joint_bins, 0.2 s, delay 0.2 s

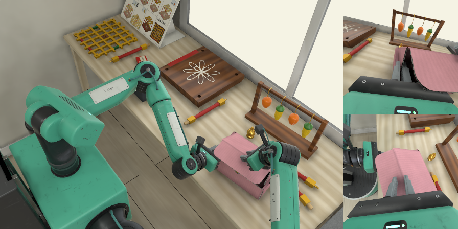R joints 77 53 -65 101 -72 75 -47, 604 -192 916, 6 61 -79, 100 2 10, 20. L joints 93 2 -113 107 -158 101 119, 596 -75 843, 94 8 -32, 9 -100 1, 5. Torso joints 478. Base. Camera -14 -568 1894, 40 53 -75, 80 -60 0

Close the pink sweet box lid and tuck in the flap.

132 127 130 127 131 133 130 55 128 128 128 128 128 128 128 0 128 128 128 128
